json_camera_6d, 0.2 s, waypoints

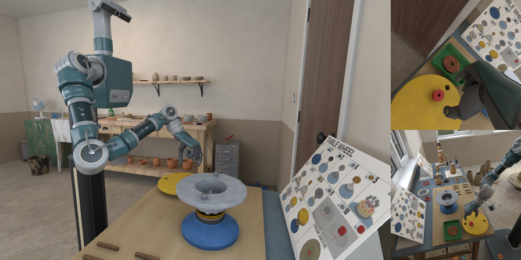R -22 137 827, -5 99 14, 98 8 -19, 40, tips 15 9 124, 15 84 126, 6 43 74, -10 40 67, -21 39 60. Base. Camera 400, 1 -99 -17
{"arm": {"position": [-0.022, 0.137, 0.827], "rotation": [0.203, -0.122, 0.972, 0.978, 0.081, -0.194], "gripper": 0.040, "thumb": [0.015, 0.009, 0.124], "index": [0.015, 0.084, 0.126], "middle": [0.006, 0.043, 0.074], "ring": [-0.010, 0.040, 0.067], "little": [-0.021, 0.039, 0.060]}, "base": [0.000, 0.000, 0.000]}

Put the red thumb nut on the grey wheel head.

{"arm": {"position": [-0.024, 0.152, 0.840], "rotation": [0.313, -0.155, 0.937, 0.950, 0.065, -0.307], "gripper": 0.040, "thumb": [0.014, 0.010, 0.124], "index": [0.015, 0.084, 0.126], "middle": [0.006, 0.043, 0.074], "ring": [-0.010, 0.040, 0.066], "little": [-0.021, 0.039, 0.060]}, "base": [0.000, 0.000, 0.000]}
